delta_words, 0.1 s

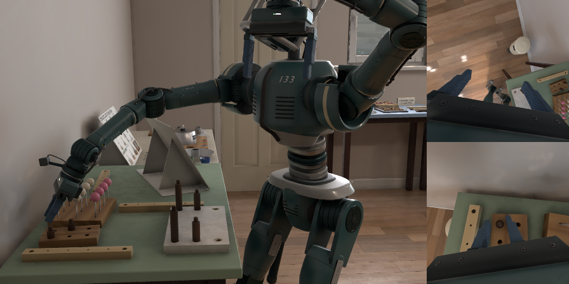R -474 476 1267, -49 85 -19, -37 0 93, 33. L 121 59 918, -11 98 -18, -88 -1 47, 110. Base. Camera 567, 0 21 98, 100 2 0

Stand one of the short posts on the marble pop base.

R left 3 down 21 near 2 L right 0 B500500500
